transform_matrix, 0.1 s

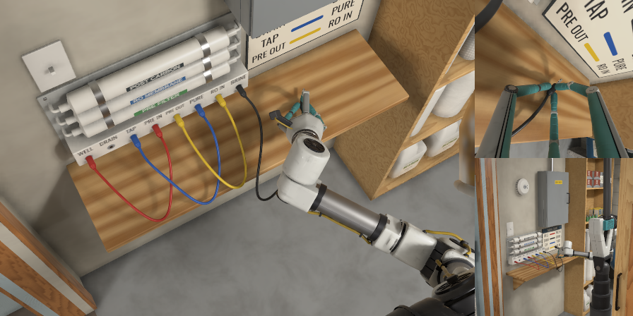R 644 -351 809, 67 -45 -59, -24 -88 40, 12, tips 0 -13 199, 8 5 198, -12 8 200. Base. Camera 61 162 2092, 37 -21 -90, -49 -87 0
matrix: 0.702 -0.241 0.670 0.644 0.129 -0.883 -0.452 -0.351 0.700 0.404 -0.589 0.809; gripper: 0.012; thumb: 0.000 -0.013 0.199; index: 0.008 0.005 0.198; middle: -0.012 0.008 0.200
base: 0.000 0.000 0.000

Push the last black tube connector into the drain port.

matrix: 0.703 -0.242 0.669 0.644 0.128 -0.882 -0.453 -0.351 0.700 0.404 -0.589 0.819; gripper: 0.000; thumb: 0.000 -0.009 0.197; index: 0.008 0.004 0.198; middle: -0.008 0.003 0.198
